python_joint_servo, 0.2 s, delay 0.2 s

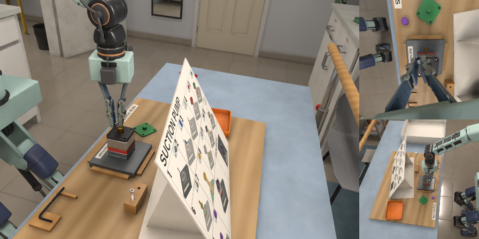R joints -11 15 -11 112 4 52 74, 456 18 128, 0 1 -100, 97 24 1, 8. Torso joints 279. Base. Camera 778 -587 569, -20 82 -54, 96 27 6
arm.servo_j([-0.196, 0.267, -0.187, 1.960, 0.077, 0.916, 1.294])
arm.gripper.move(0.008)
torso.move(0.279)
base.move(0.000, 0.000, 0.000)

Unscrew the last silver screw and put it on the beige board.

arm.servo_j([-0.069, 0.265, -0.038, 1.956, 0.020, 0.917, 0.374])
arm.gripper.move(0.000)
